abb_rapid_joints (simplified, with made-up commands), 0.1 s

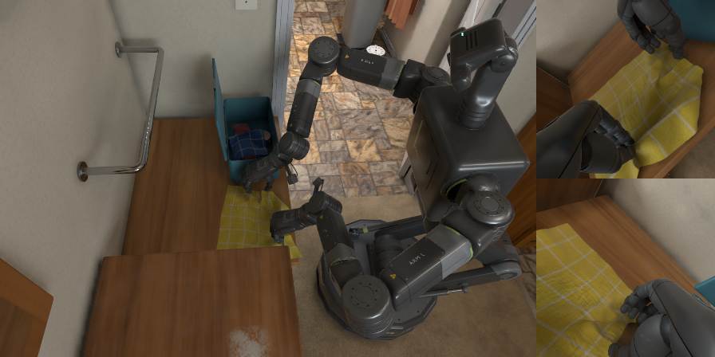R joints 102 24 -116 100 47 -59 87, 551 -56 52, 1 -4 -100, 99 13 0, 43, tips 15 18 124, 21 76 125, 4 76 125, -13 76 122, -28 77 109. L joints 86 37 -105 117 33 -71 89, 470 89 25, 0 0 -100, -99 12 0, 0, tips 15 -44 124, 19 -56 127, 4 -50 126, -13 -47 122, -28 -49 109. Torso joints 197. Base. Camera 544 628 1021, -2 -60 -80, -100 -1 3
T_ROB_R: MoveAbsJ [102.1,23.6,-116.4,99.7,47.4,-58.9,87.4], v10, fine, tool0;
T_ROB_R: g_MoveTo 42.9;
T_ROB_R: Set_thumb [14.9,17.8,124.4];
T_ROB_R: Set_index [20.9,75.7,125.2];
T_ROB_R: Set_middle [4.3,75.6,125.5];
T_ROB_R: Set_ring [-12.6,75.8,121.8];
T_ROB_R: Set_little [-28.0,77.3,109.5];
T_ROB_L: MoveAbsJ [86.4,36.7,-104.7,117.2,32.7,-70.8,88.9], v10, fine, tool0;
T_ROB_L: g_MoveTo 0.0;
T_ROB_L: Set_thumb [15.3,-43.5,124.2];
T_ROB_L: Set_index [18.9,-55.7,127.0];
T_ROB_L: Set_middle [4.2,-49.9,126.0];
T_ROB_L: Set_ring [-12.7,-46.8,121.6];
T_ROB_L: Set_little [-27.6,-49.2,109.1];
Set_torso [197.2];
Set_base [0.0,0.0,0.0];

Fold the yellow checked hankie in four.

T_ROB_R: MoveAbsJ [100.6,22.7,-116.1,98.8,46.7,-59.9,89.6], v60, fine, tool0;
T_ROB_R: Set_thumb [15.0,17.9,124.4];
T_ROB_R: Set_index [21.3,75.9,125.6];
T_ROB_R: Set_middle [4.4,75.8,125.6];
T_ROB_R: Set_ring [-12.1,76.0,121.6];
T_ROB_R: Set_little [-27.9,76.6,109.1];
T_ROB_L: Set_thumb [18.4,-69.1,111.9];
T_ROB_L: Set_index [19.5,-34.9,118.7];
T_ROB_L: Set_middle [4.7,-41.3,121.7];
T_ROB_L: Set_ring [-12.6,-47.0,121.6];
T_ROB_L: Set_little [-27.5,-49.4,109.1];
